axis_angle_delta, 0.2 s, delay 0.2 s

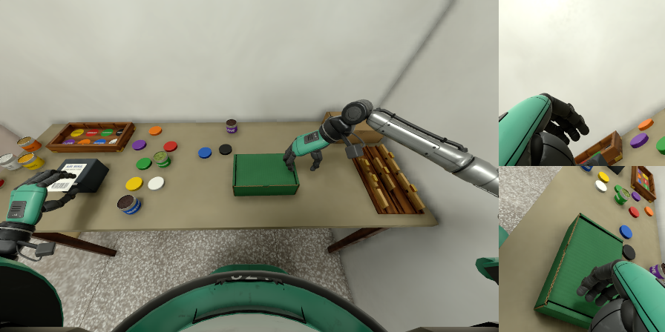R 431 -173 908, -3 -15 -99, 15 98 -16, 50, tips 15 14 124, 21 79 125, 4 79 125, -13 80 122, -27 82 109. L 366 537 911, 80 2 -60, -60 -1 -80, 32, tips 15 -24 124, 21 -70 125, 4 -71 125, -13 -71 121, -28 -73 109. Base. Head 0 49. Camera 108 0 1345, 60 0 -80, 0 -100 0

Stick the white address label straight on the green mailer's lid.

right position: 0.0 0.0 0.0; gripper: 5.0; thumb: 0.0 0.0 0.0; index: 0.0 0.0 0.0; middle: 0.0 0.0 0.0; ring: 0.0 0.0 0.0; little: 0.0 0.0 0.0
left position: -3.7 8.7 -0.8; rotation: -0.11 -0.97 0.22 1.0; gripper: 3.2; thumb: 0.0 0.0 0.0; middle: 0.0 0.0 0.0; little: 0.0 0.0 0.0
base: 0.0 0.0 0.0
head: -0.2 0.0
